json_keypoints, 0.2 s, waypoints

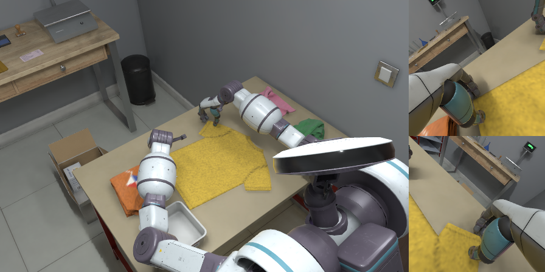R 965 -324 29, 1 0 -100, 97 25 1, 39, tips 22 28 153, 30 87 155, 6 87 154. L 931 0 24, -1 -1 -100, -99 14 0, 39, tips 22 -28 153, 30 -87 155, 6 -87 154. Base. Camera -140 536 1307, 57 -42 -70, -63 -77 -5
{"right": {"points": [963.9, -323.5, 149.5, 936.7, -331.1, 29.2, 993.4, -316.3, 29.8], "thumb": [21.5, 28.1, 153.3], "index": [29.7, 87.1, 154.9], "middle": [6.0, 87.1, 154.5]}, "left": {"points": [931.7, 0.5, 144.3, 901.8, 3.8, 24.5, 960.1, -4.7, 24.2], "thumb": [21.6, -28.0, 153.3], "index": [29.7, -87.2, 154.9], "middle": [6.0, -87.3, 154.5]}, "base": [0.0, 0.0, 0.000]}

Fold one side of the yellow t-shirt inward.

{"right": {"points": [963.8, -323.3, 143.1, 936.8, -330.8, 22.8, 993.3, -316.1, 23.4], "thumb": [21.5, 28.3, 153.3]}, "left": {"points": [931.5, 0.5, 137.8, 901.9, 3.8, 17.9, 959.9, -4.7, 17.7], "thumb": [21.6, -28.2, 153.3], "index": [29.7, -87.1, 154.9], "middle": [6.0, -87.9, 154.5]}}
